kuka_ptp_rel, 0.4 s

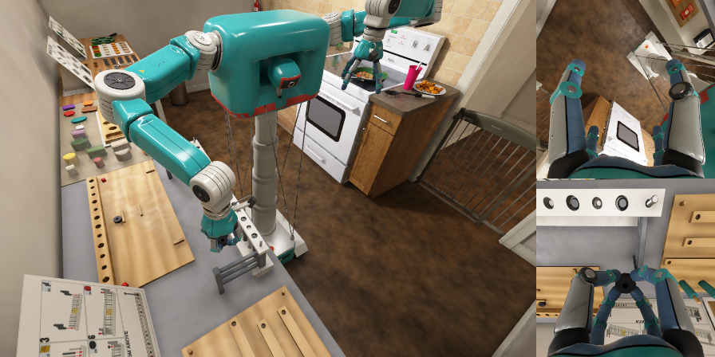R joints 65 71 -79 84 -87 72 -108, 483 -439 202, -2 -1 -100, 69 -73 -1, 22, tips 0 -18 121, 18 0 121, 0 17 121, -18 0 121. L joints 97 57 -63 122 -67 96 -2, 330 151 445, 0 0 -100, 0 -100 0, 126, tips 0 73 123, 73 0 123, 0 -73 123, -73 0 123. Torso joints 667. Base. Camera 836 -542 764, -60 41 -69, 54 84 3

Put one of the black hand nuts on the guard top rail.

R: PTP_REL {A1 2.75, A2 -5.09, A3 0.79, A4 -1.16, A5 -1.46, A6 2.43, A7 -22.78}
R: GRIP(7.3)
